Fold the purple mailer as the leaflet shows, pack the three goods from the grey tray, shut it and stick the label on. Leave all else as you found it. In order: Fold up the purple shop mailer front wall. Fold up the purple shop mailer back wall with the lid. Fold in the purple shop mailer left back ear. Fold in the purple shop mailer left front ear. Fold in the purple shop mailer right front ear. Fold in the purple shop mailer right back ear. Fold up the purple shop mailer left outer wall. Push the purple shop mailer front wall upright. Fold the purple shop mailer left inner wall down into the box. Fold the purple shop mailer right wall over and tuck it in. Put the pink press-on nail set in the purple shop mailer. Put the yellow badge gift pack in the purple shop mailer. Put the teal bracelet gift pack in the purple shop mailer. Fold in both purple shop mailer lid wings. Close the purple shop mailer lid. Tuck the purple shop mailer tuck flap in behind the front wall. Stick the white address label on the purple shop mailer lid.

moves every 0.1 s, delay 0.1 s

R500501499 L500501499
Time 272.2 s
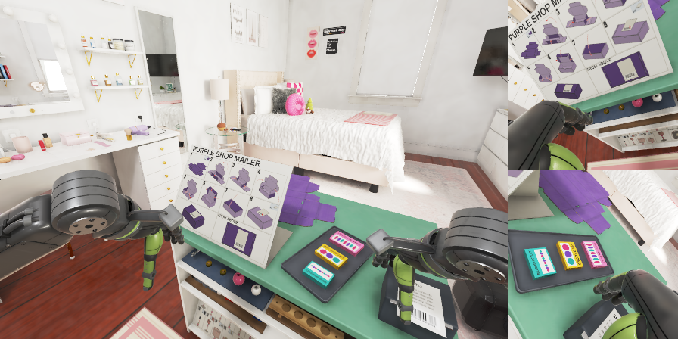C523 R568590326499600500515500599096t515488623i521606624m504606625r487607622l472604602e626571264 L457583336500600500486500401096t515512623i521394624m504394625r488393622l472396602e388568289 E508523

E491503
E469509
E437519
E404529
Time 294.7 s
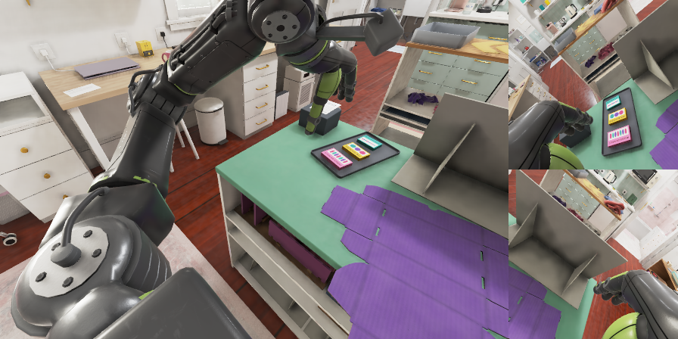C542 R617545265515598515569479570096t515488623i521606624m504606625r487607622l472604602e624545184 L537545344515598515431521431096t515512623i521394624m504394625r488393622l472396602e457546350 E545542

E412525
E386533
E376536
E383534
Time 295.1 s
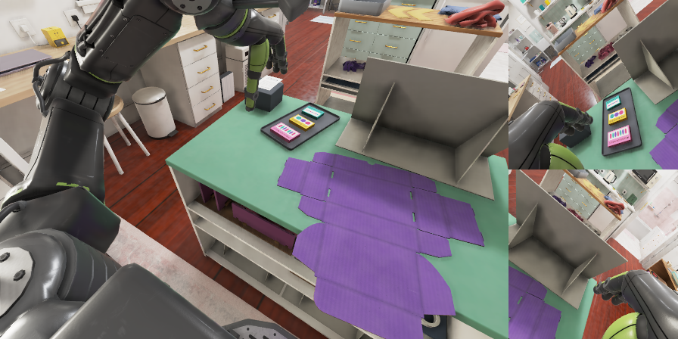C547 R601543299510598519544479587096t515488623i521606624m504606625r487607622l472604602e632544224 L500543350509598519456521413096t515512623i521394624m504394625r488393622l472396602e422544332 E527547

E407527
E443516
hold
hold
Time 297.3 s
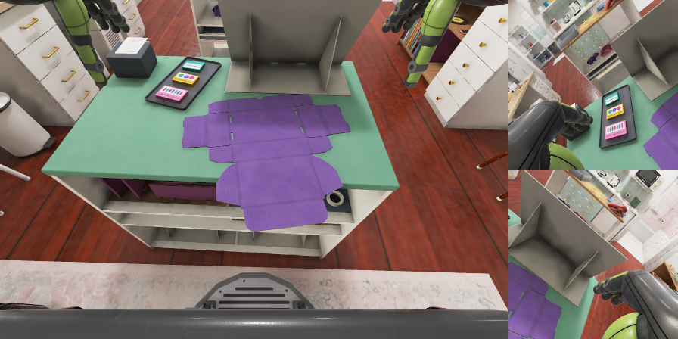C555 R559541338500598521500479598096t515488623i521606624m504606625r487607622l472604602e621541285 L447541338500598521500521402096t515512623i521394624m504394625r488393622l472396602e385542286 E500555

R500498499 L500498499
R500492499e499489501 L500491499e501489501
R500484499e499481501 L500484499e500481500
R500479499e499477501 L500480499e500477500
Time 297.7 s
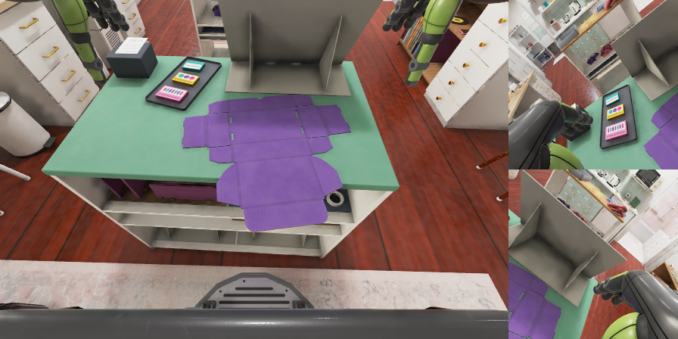C555 R560540338500598521500479598096t515488623i521606624m504606625r487607622l472604602e621541285 L447540338500598521500521402096t515512623i521394624m504394625r488393622l472396602e386541286 E500555

R500481499e500478500 L500482499e501478501
R500486499e500483500 L500486499e501483501
hold
hold
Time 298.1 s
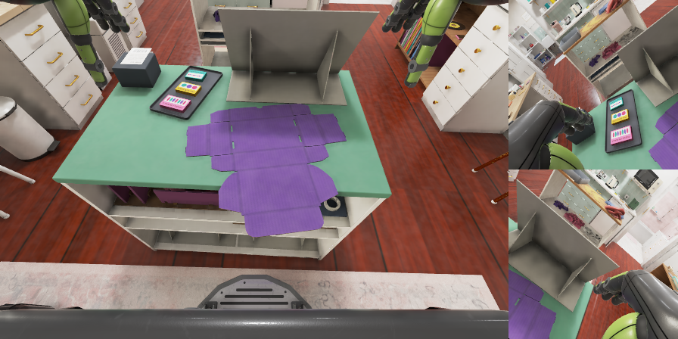C555 R560541338500598521500479598096t515488623i521606624m504606625r487607622l472604602e622541285 L447541338500598521500521402096t515512623i521394624m504394625r488393622l472396602e386542286 E500555

hold
hold
hold
Lt501500500i500499500
Lt520488503i501493497m500496500r500499500
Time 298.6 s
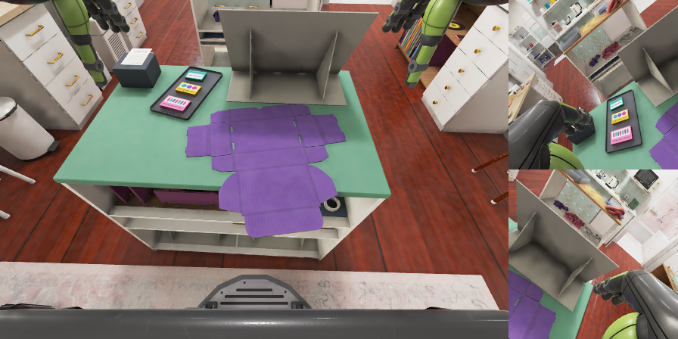C555 R560541338500598521500479598096t515488623i521606624m504606625r487607622l472604602e622541285 L447541338500598521500521402096t515512623i521394624m504394625r488393622l472396602e386542286 E500555

Lt550458495i502483492m500486497r499491497l499498499
Lt558429477i504468479m500466488r498484494l495492495
Lt534412458i505470478m500466485r496471483l491486489
Lt494422456m500472482l490485486
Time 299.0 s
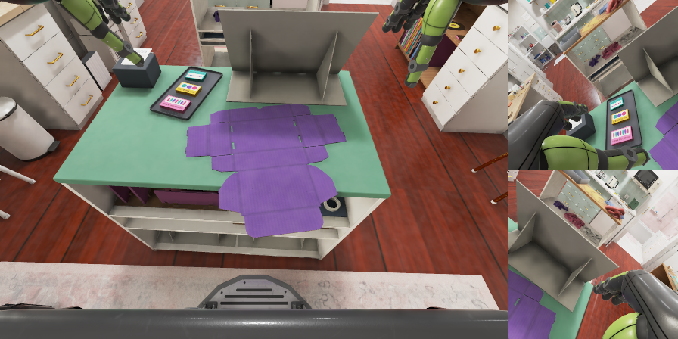C555 R560541338500598521500479598096t515488623i521606624m504606625r487607622l472604602e622541285 L447541338500598521500521402075t573461612i524372612m504369619r486380617l469391599e386542286 E500555

Lt478452471m500485487r497485489l493491490
Lt482480489i500499498l497494493
Lt492497501i501502502m500509508r500501501l499498497
Lt495508511i502512510m501559524r501527515l500509507
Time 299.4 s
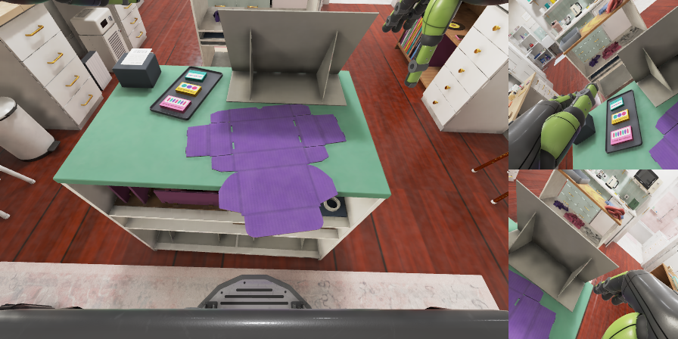C555 R560541338500598521500479598096t515488623i521606624m504606625r487607622l472604602e622541285 L447541338500598521500521402029t559398575i526361603m504348603r483360603l461380589e386542286 E500555

Lt488515516i502521515m501602498r505579510l507550517
Lt480520515i502519513m501594454r507597469l515578490
Lt480516511i501512506m503551439r506568443l515568459
Lt486509503i501504501m501511461r503525450l514531452
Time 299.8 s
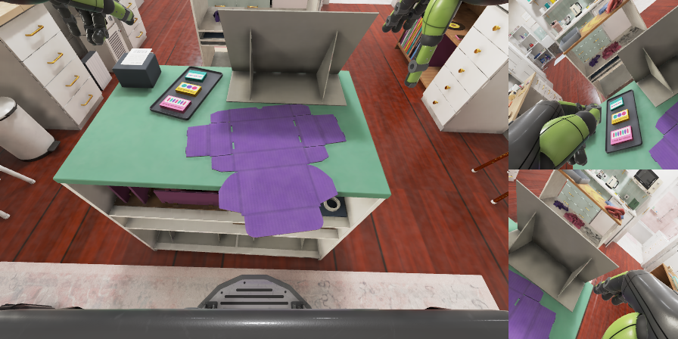C555 R560541338500598521500479598096t515488623i521606624m504606625r487607622l472604602e622541285 L447541338500598521500521402000t542415593i528385620m506457589r489455598l468450596e386542286 E500555

Li500502500l506503472
Lt499502499i500501500m500500496r500500494l501500493
Rt501500500i500501500 Li500498499r500499495l500499496
Rt520512503i501507497m500504500r500501500 Lt500501500r500500498l500500498
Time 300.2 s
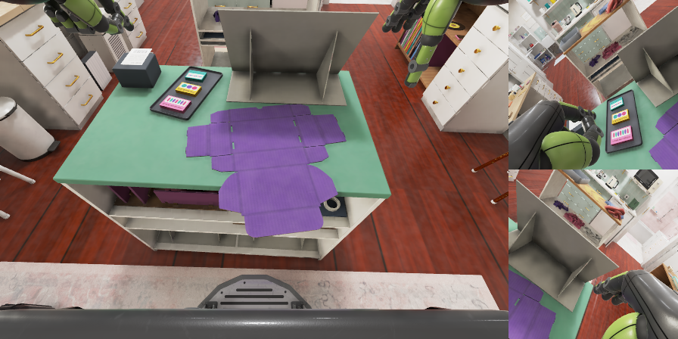C555 R560541338500598521500479598096t515488623i521606624m504606625r487607622l472604602e622541285 L447541338500598521500521402000t533421594i528393624m506460565r490463562l479463557e386542286 E500555

Rt550542495i502517492m500514497r499509497l499502499 Li501496498r500500498l500500498
Rt558571477i504532479m500534488r498516493l495508495 Lr500499499l500500499
Rt534588458i505530478m500534485r496530483l491514489 Lr500499499
Rt494578455m500528482r496523485l490515486
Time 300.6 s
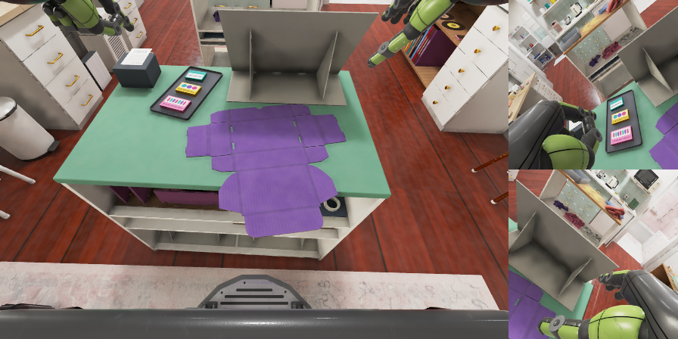C555 R560541338500598521500479598075t573539612i524628612m504632619r486619617l469609599e622541285 L447541338500598521500521402000t533422594i528393624m506460564r491463559l479463555e386542286 E500555

Rt479549470m501515487r497519484l493509490
Rt483521487i500501498m501507493l497506493
Rt493503501i501498502m500491508r500503497l499502497
Rt495492511i502488510m500441524r501475517l500491507
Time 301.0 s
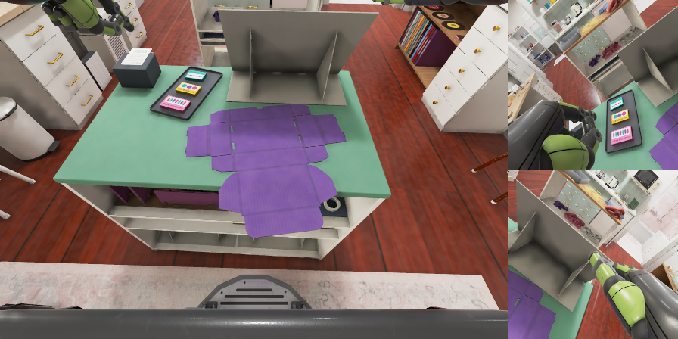C555 R560541338500598521500479598027t560602574i526639603m505652604r482643599l461620589e622541285 L447541338500598521500521402000t533422594i528393624m506460564r491462559l479463555e386542286 E500555

Rt488484517i502479515m500398498r505420515l507450517
Rt480480515i502481513m501406454r507398475l515422490
Rt480485509i501488506m505449439r506425444l515432459
Rt486492504i501496501m502489464r503472449l514469452
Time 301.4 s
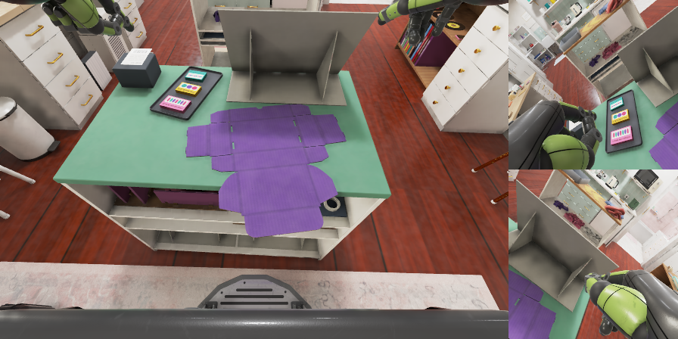C555 R560541338500598521500479598000t542585593i528615620m507542589r489547599l468550596e622541285 L447541338500598521500521402000t533422594i528393624m506460564r491462559l479463555e386542286 E500555

Rt494497501i500498500m499500487l505496474
Rt499497500i500499500m500501495l501500491
R500504502500499500500t500498500i500502499r500500498l500502496 L500504501500501500500
R502518512500494500500t500498500r500500498l500501497 L501518509500506500500
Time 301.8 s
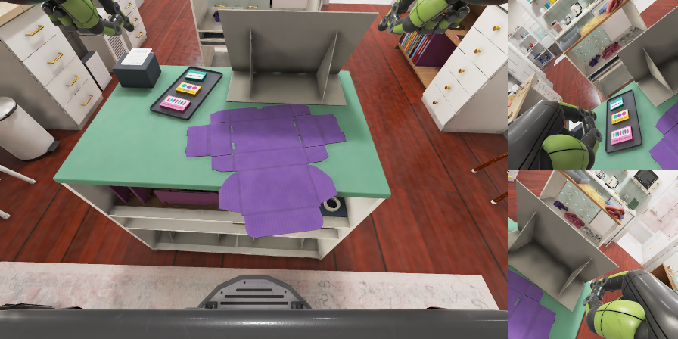C555 R560541338500598521499479598000t533579594i528607624m506541565r490536563l479537557e622541285 L447541338500598521500521402000t533422594i528393624m506460564r491462559l479463555e386542286 E500555

R503533523500490500500t500499500i501504498r500500498l500500498 L502533517500510500500
R504540527500488500500t499500500r500500498 L502539521500512500500
R504540528500488500500r500501498 L501540522501512499500
R504539527500488501500 L502540521501512499500
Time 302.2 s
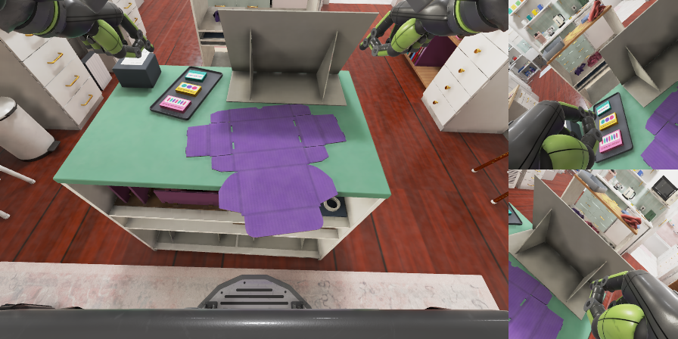C555 R561554348497598520485480597000t533578594i528607624m506541564r490536560l478537555e624549282 L448554345503598520485520403000t533422594i528393624m506460564r491462559l479463555e383549283 E500555

R504539527501488501500 L502539520500512500500
R504539527501488500500r500501499 L502539520500512500500
R503539528500488500500 L502539521501511499500e499513496
R503539528500487501500 L501539521501511499500
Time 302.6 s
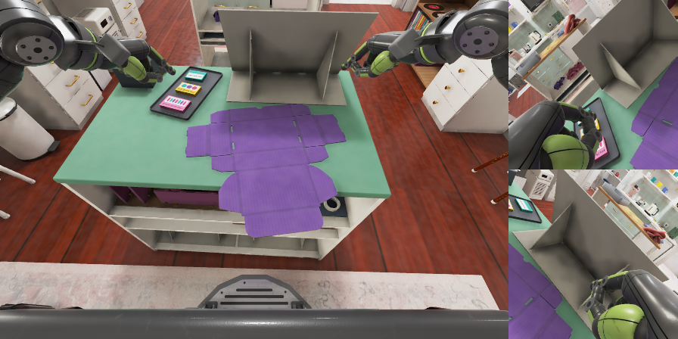C555 R562571360494598519468480593000t532578595i528607624m506541564r490537559l478537554e625557280 L449571355506598519468520407000t533422594i528393624m506460564r491462559l479463555e382558280 E500555

R504539527501487500500e495511505 L501539521501512499500
R504539527501488500500 L502539520501512499500
R503538528501488500500 L503539520500512500500
R503538528501488500500 L502539521500512500500
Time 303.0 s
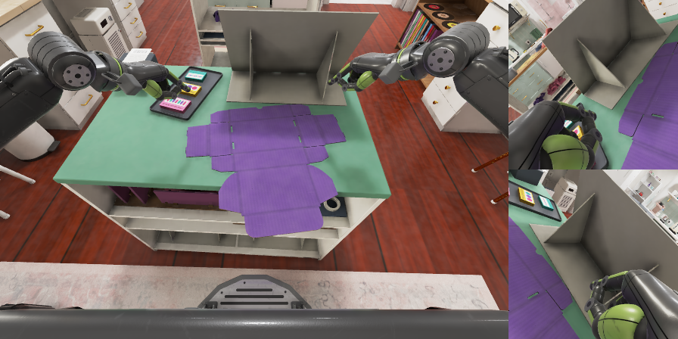C555 R564588373490598517451480585000t532578595i528607624m506541564r490538558l478537554e623563282 L450588364510598518452521415000t533422594i528393624m506460564r491462559l479463555e383564280 E500555

R504538528501488500500 L502539521501512500500
R504538528501488500500 L502539520501512500500
R503534525501489500500 L502534518501510500500
R502520514 L501521511501506499500
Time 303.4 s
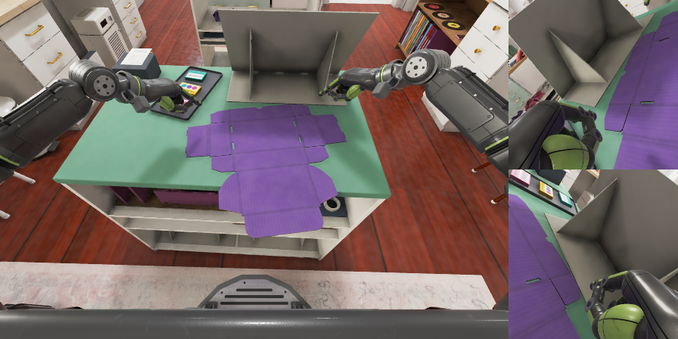C555 R565605385486598516437479575000t532578595i528607624m506541564r490538558l478537554e615570289 L451605374513598515437520425000t533422594i528393624m506460564r491462559l479463555e388571285 E500555

hold
R501499499501500500500
hold
hold
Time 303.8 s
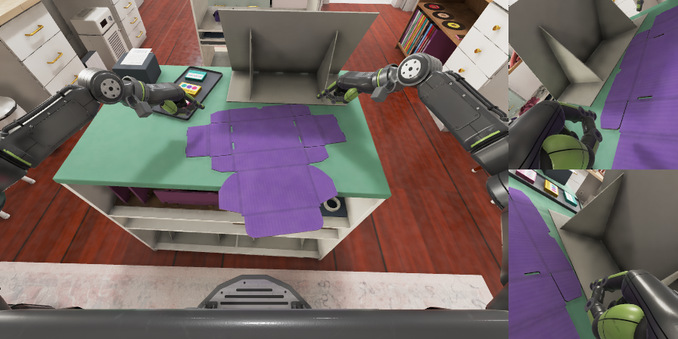C555 R565608388486598516434479572000t532578595i528607624m506541564r490538558l478537554e611573292 L451608376515598516435522427000t533422594i528393624m506460564r491462559l479463555e390574286 E500555

hold
hold
hold
hold
R500510499 L500511499
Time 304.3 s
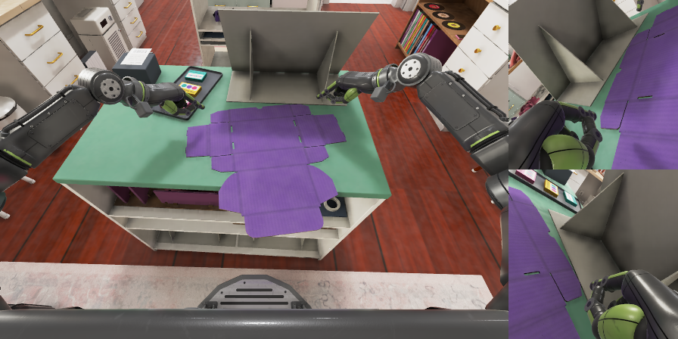C555 R565608388486598516434479572000t532578595i528607624m506541564r490538558l478537554e611573292 L451608376514598516435521427000t533422594i528393624m506460564r491462559l479463555e390574286 E500555

R501520499 L500521500
R501524499 L500525500
R501522499 L500523500
R500517498 L499518499
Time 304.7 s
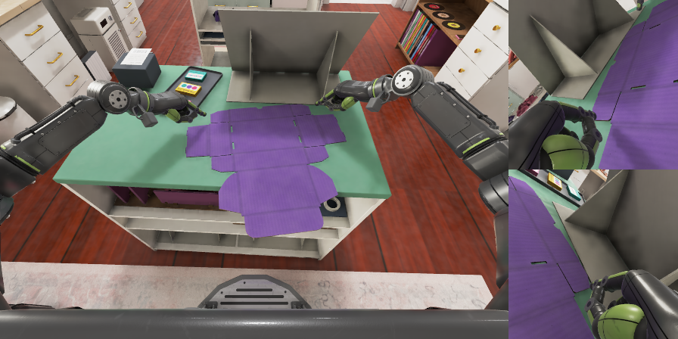C555 R566616387486598516434479572000t532578595i528607624m506541564r490538558l478537554e610576292 L451616376514598516435521427000t533422594i528393624m506460564r491462559l479463555e391576286 E500555

R501514499 L500514499e501500501
R501511499 L500511499e501499501
R500510499 L500509499
L500506499
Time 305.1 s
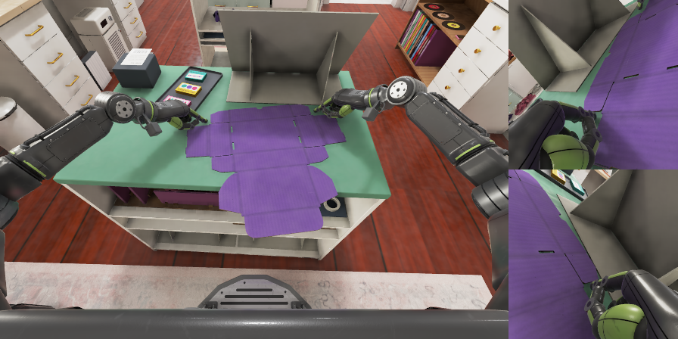C555 R566622387486598516434479572000t532578595i528607624m506541564r490538558l478537554e610579291 L450622376514598516435521427000t533422594i528393624m506460564r491462559l479463555e392578286 E500555

hold
R500500499 Li500497498
Li500497497
R500501499 L500501499i500496497
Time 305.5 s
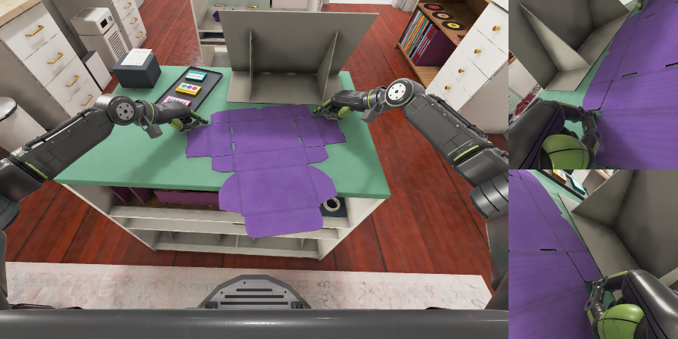C555 R566623387486598516434479572000t532578595i528607624m506541564r490538558l478537554e609579291 L451623376515598516435522427000t533422594i529393624m506460564r491462559l479463555e392579285 E500555

R500501495 L501501496i500497497
R501501490 L501500493i500498498
R502500486 L501500491i501500500
R502500484i500503498 L501500491500501500500i500501501
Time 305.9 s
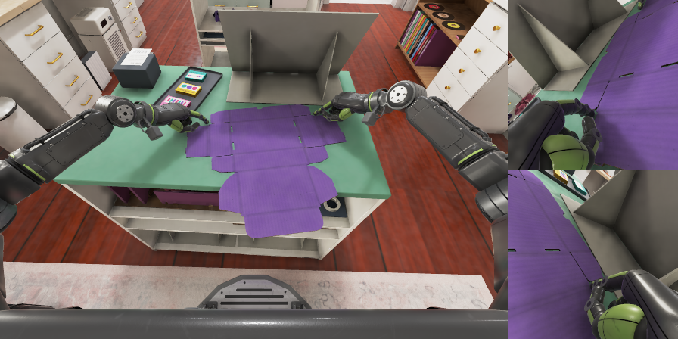C555 R566622384486598516434479572000t532578595i528607624m506541564r490538558l478537554e612579288 L451623373514598516435521427000t533422594i529389620m506460564r491462559l479463555e391579284 E500555

R501501482500501500500i500503498 L500500491
R501502480 L501500490500501500500
R501502478499501500500e515493485 L501501490
R502501477499501500500i501504498 L501501491500501500500
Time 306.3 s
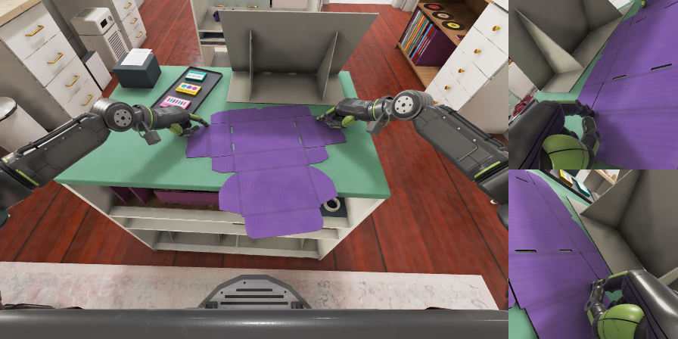C555 R567623377486598516435479573000t532578595i528607624m506541564r490538558l478537554e616579283 L451623370515598516434522428000t533422594i529390621m506460564r491462559l479463555e389579282 E500555

R502501477i501504497 L500501491500502500500
R501501478500501500500i501504497 L501501491i500502500
R501501478i501504496 L501501491500501500500
R501501477500501500500 L501501491
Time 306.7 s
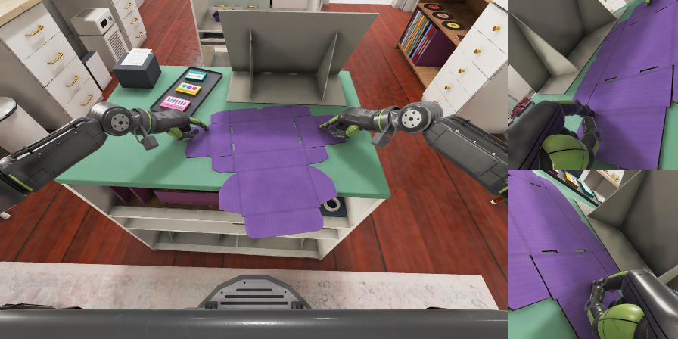C555 R568622368487598516437479574000t532578594i528608623m506541564r490538558l478537554e623576276 L452623367515598516433522429000t533422594i528390621m506460564r491462559l479463555e387578280 E500555

R501501478i501504496 L501501492499501501500i501502501
R501501480499501500500i500501499 L501501492499502500500
R501501484i500499501 L501501493
R500500489 L500501495500501500500i500501501
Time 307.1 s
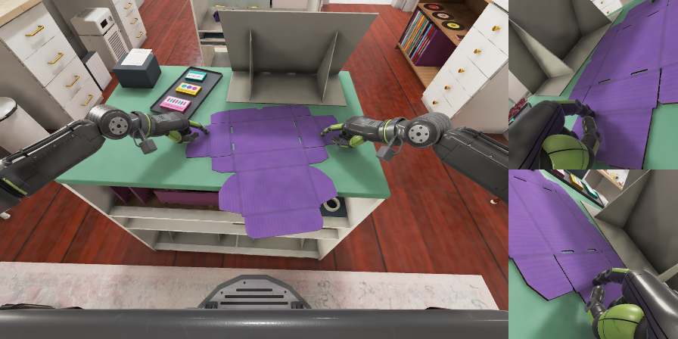C555 R568623359487598516438479576000t532578594i529612620m506541564r490538558l478537554e627574269 L452623363515598515432521430000t533422594i529391621m506460564r491462559l479463555e386578279 E500555

R500495496 L500496499
R500490502 L500490503
R500484504 L501484505
R500480503 L500481503i500499499
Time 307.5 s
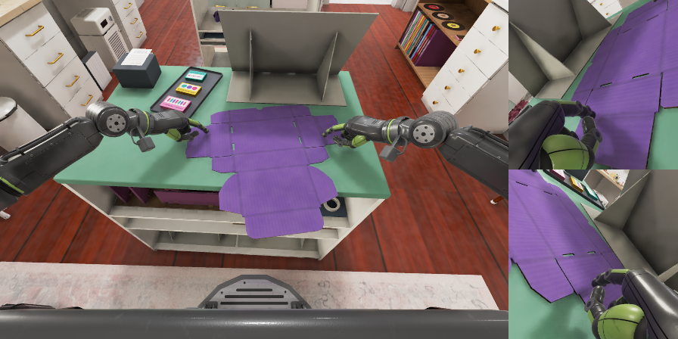C555 R568620358487598516438480576000t532578594i529610621m506541564r490538558l478537554e628572268 L452620364515598515431521430000t533422594i529391622m506460564r491462559l479463555e386577278 E500555

R500475501 L500474501
R500472500 L499472500
R500481500 L499481500
L500494500
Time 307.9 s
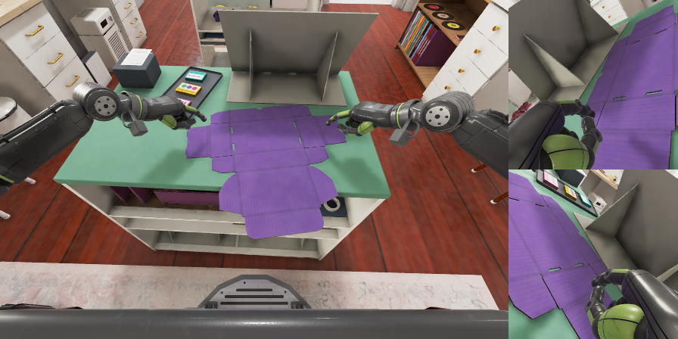C555 R568608359487598516438479575000t532578594i529610621m506541564r490538558l478537554e629570268 L452609365515598515431521430000t533422594i529390621m506460564r491462559l479463555e385574280 E500555

hold
hold
R498504517 L499504506500499500500
R497507536501499500500 L498508512500498500500
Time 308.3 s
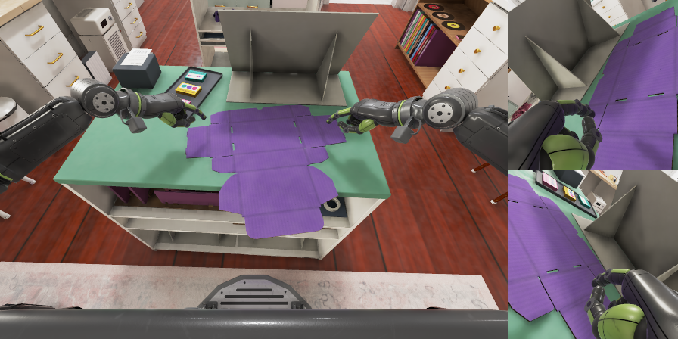C555 R568608360487598516438480575000t532578594i529610621m506541564r490538558l478537554e629569269 L452608365515598515431521430000t533422594i529390621m506460564r491462559l479463555e385573280 E500555

R496509544501497500500e477510536 L497511516500498500500
R497509543500497500500e475506535 L497510516501498500500
R497509540500498500500 L497509515501497500500
R497510535501499500500 L498511512
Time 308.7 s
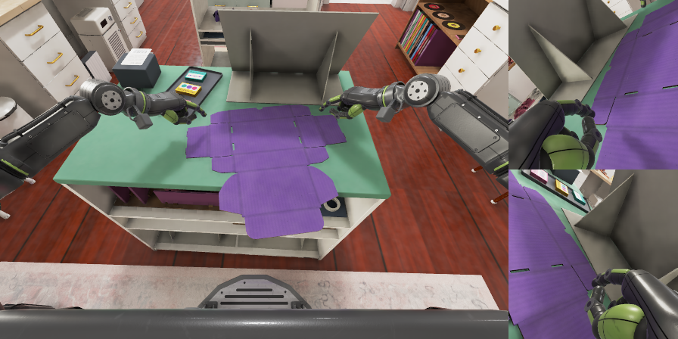C555 R567612378486598515435479573000t532578594i529610621m506541564r490538558l478537554e619574282 L451612372515598515434521428000t533422594i529390621m506460564r491462559l479463555e389575283 E500555

R498513523501499499500 L499515507500499501500
R499516511 L500517503500499500500
R501516503 L500516501
R500514500501500500500 L500513500
